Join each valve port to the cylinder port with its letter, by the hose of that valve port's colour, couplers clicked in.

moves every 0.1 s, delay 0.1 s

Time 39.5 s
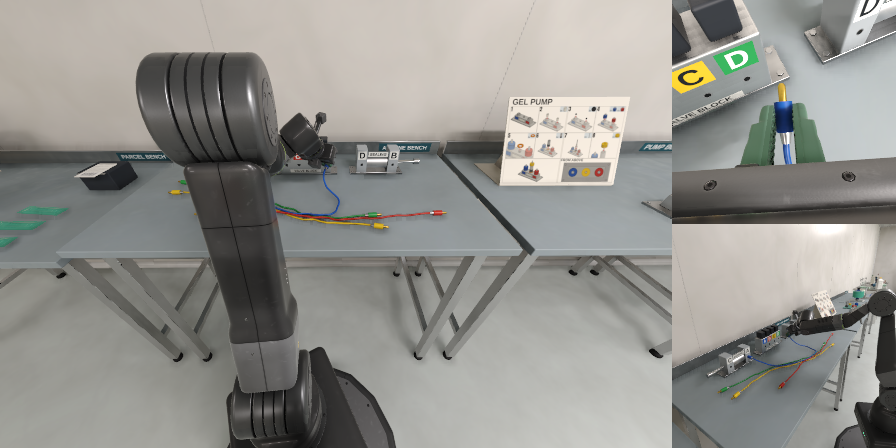C539 R489586436523567571595501468014e471516309

R446508496500486500500
R447510498500487500500
R449512499499488500500
R455513501499490501500
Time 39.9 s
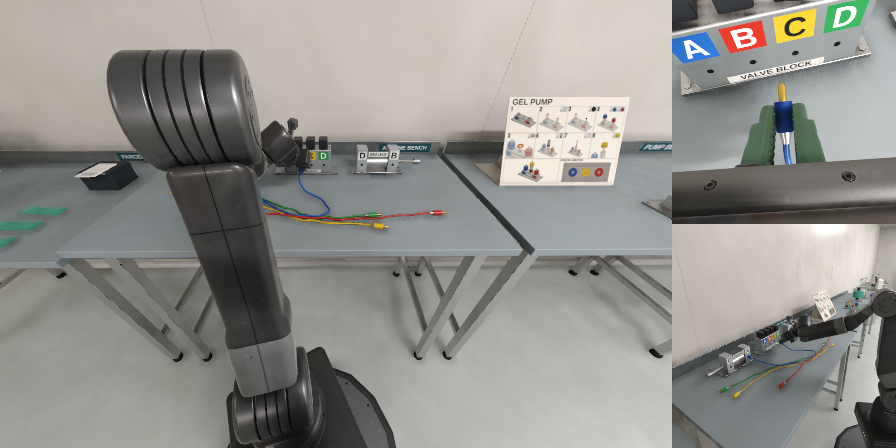C539 R466590435509566574599500488014e467515307

R464512502500492501500
R476508501501495500500
R485505500500497500500
hold
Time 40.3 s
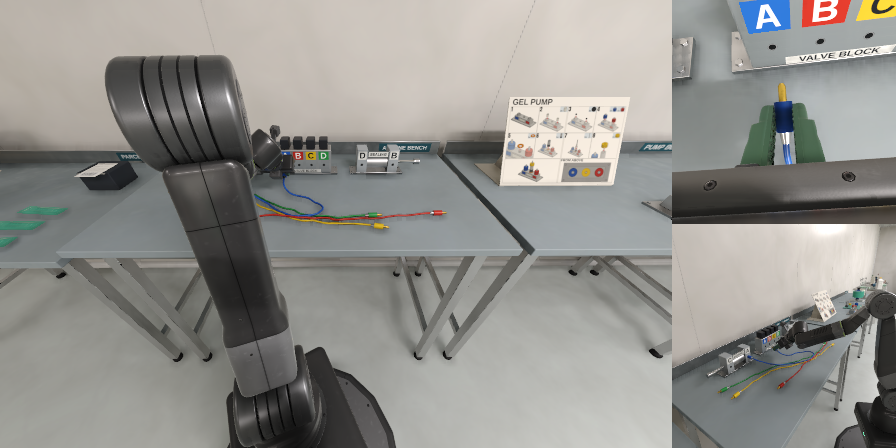C539 R452595435502567574600500498014e464516310

hold
R500499499
hold
hold
R501499500498500500500
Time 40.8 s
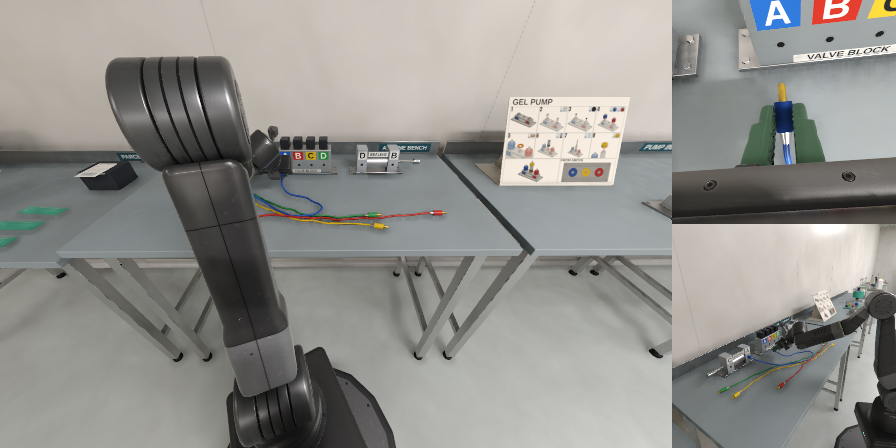C539 R451595435501567574600500499014e463516310

R501499502495500500500
R501499504491500500500
R501498505487500500500
R501498505484500500500
